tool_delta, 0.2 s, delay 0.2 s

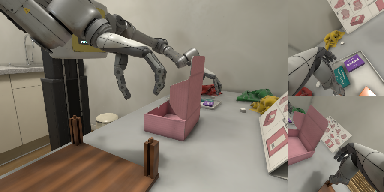R -6 84 394, 20 98 -3, 97 -21 -10, 55, tips 13 15 134, 25 87 135, 7 86 135, -12 88 132. L 373 205 951, -1 100 -1, -89 0 45, 100, tips 9 7 133, 24 -109 136, 6 -110 135, -11 -110 131. Base. Camera 1037, 0 24 97, 100 -1 0

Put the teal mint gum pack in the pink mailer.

R500500500500500500499t500500500m500500500r500500500 L498500506501499500500t500500500m500500500r500500500
